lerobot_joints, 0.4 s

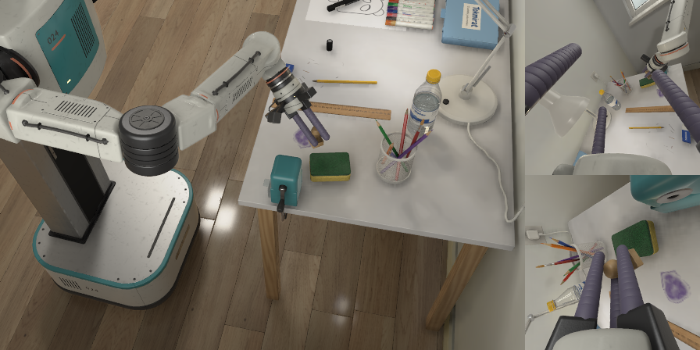R joints 92 8 76 87 10 111 102, 721 23 890, 67 -33 -67, -67 -65 -36, 23. L joints 133 87 55 95 11 -67 98, 616 381 1189, 45 -89 -7, -84 -39 -37, 116. Torso joints 683. Camera 870 -833 1973, -19 54 -82, 96 27 -5
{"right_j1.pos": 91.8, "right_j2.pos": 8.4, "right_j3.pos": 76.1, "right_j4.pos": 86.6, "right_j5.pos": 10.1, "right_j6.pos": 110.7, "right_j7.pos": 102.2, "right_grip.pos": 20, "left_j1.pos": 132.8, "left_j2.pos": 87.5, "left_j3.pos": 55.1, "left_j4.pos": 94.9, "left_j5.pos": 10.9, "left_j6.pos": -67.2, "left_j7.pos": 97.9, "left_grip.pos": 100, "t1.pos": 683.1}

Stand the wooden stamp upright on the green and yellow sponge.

{"right_j1.pos": 89.6, "right_j2.pos": 6.7, "right_j3.pos": 75.5, "right_j4.pos": 78.8, "right_j5.pos": 8.9, "right_j6.pos": 109.2, "right_j7.pos": 103.7, "right_grip.pos": 0, "left_j1.pos": 132.8, "left_j2.pos": 87.5, "left_j3.pos": 55.1, "left_j4.pos": 94.9, "left_j5.pos": 11.0, "left_j6.pos": -67.2, "left_j7.pos": 97.8, "left_grip.pos": 100, "t1.pos": 683.1}
